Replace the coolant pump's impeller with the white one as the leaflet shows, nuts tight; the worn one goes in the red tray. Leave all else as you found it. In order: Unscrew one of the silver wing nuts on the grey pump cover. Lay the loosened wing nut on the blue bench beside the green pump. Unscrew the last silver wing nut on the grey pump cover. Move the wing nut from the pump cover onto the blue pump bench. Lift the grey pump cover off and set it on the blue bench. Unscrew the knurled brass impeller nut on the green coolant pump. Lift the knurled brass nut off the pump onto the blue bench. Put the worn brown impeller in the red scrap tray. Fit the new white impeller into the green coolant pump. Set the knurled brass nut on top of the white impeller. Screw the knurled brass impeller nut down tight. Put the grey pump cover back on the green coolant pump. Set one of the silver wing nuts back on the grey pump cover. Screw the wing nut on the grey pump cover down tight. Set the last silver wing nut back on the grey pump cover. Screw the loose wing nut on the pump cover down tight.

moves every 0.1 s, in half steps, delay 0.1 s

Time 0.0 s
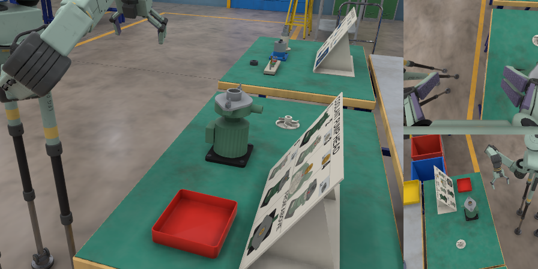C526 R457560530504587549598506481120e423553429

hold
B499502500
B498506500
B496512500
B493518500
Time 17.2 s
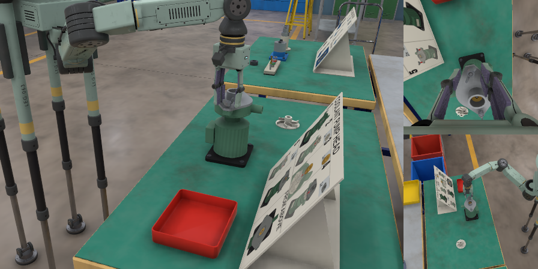C526 R520594497500600500414500552042e431546489

R500502500500540500500
hold
hold
R500500500500496500500
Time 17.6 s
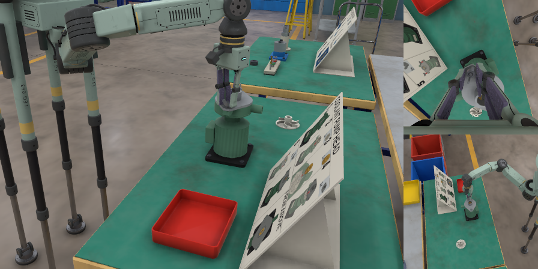C526 R520594497500600500430500571018e432548487

R500498500500476500500
R500498500500452500500
R500498500500424500500
R500496500500402500500
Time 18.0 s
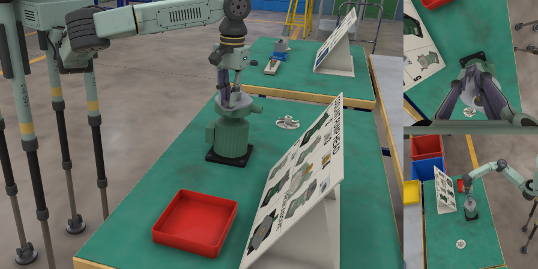C526 R520594497500600500419500558015e432549487

R500496500500392500500
R500494500500392500500
R500494500500392500500
R500498500500398500500
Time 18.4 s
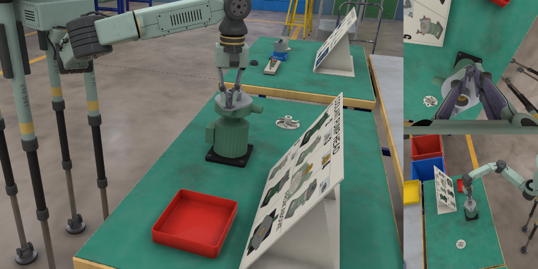C526 R520593497500600500401500488015e433553486

R500500500500436500500
R500500500500474500500
hold
hold
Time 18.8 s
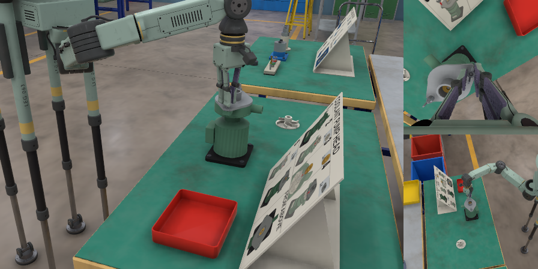C526 R520593497500600500418500443015e434555485

R500482500
R493460498
R469446487500496500500
R440452475500494500500
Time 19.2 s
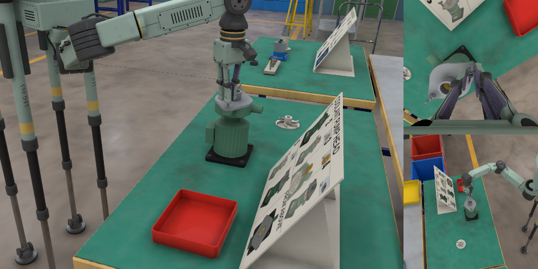C526 R520589497500600500418500443015e434553486

R418492464500490500500
R410538463501486502500
R423576467501486502500
R440600475501486502500
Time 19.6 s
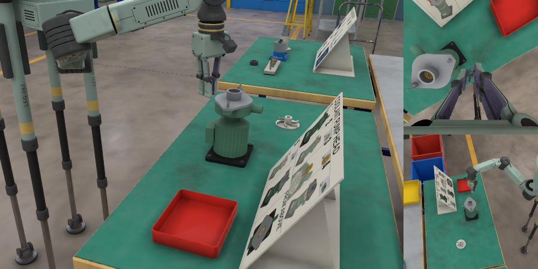C526 R505587491501600500422500437015e419553481

R458610483501486502500
R469616487501484502500
R480618491500484500500
R485618494500486500500
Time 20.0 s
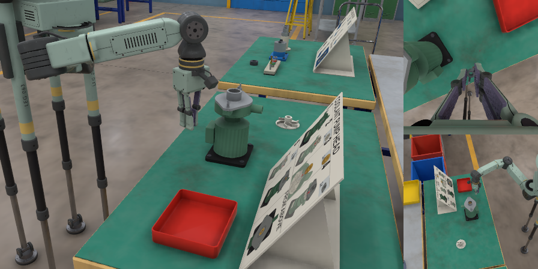C526 R494609486500600500430500429015e406565475

R490610498500488500500
R493596498500492500500
R497576500
R500550500
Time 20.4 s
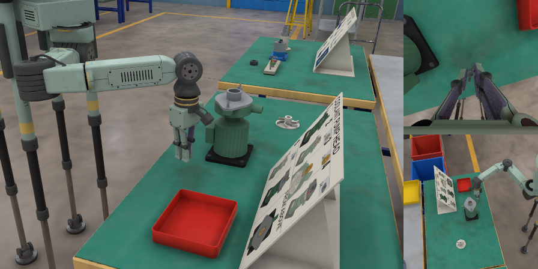C526 R492633486500600500436500423015e403577473

R500528500
R500514500
R500506500
hold
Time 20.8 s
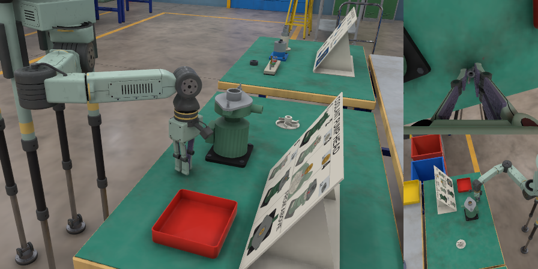C526 R492641485500600500436500423015e402580472

hold
R500500500500498500528
hold
hold
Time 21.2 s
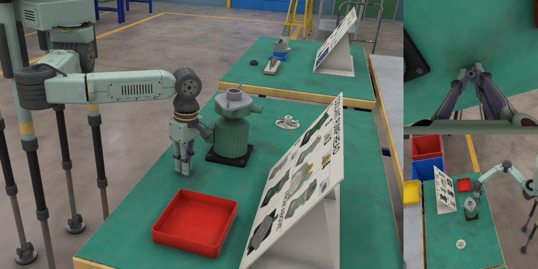C526 R492641485500600500437500422016e402581472

hold
hold
hold
hold
